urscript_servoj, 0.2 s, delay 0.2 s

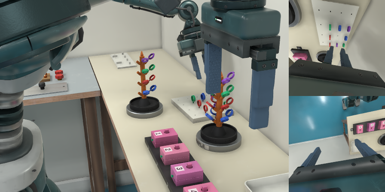R joints 1 102 14 126 -72 95 -142, 315 -362 324, 0 0 -100, 0 100 0, 110. L joints 85 48 -104 70 -69 59 100, 567 286 124, 12 -35 -93, 99 -5 15, 23. Torso joints 477. Base. Camera 88 -767 515, 24 90 -37, 96 -27 -5
servoj([0.0143, 1.7734, 0.2464, 2.1984, -1.2529, 1.6568, -2.4774]) # right
rq_move(0) # right
servoj([1.4796, 0.8413, -1.8071, 1.2268, -1.1962, 1.0365, 1.7395]) # left
rq_move(202) # left
set_torso([0.477])
set_base([0.000, 0.000, 0.0000])

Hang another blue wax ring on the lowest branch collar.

servoj([0.0134, 1.7741, 0.2464, 2.1978, -1.2527, 1.6562, -2.4779]) # right
servoj([1.3165, 0.7615, -1.6853, 0.9514, -0.9710, 1.0018, 1.6428]) # left
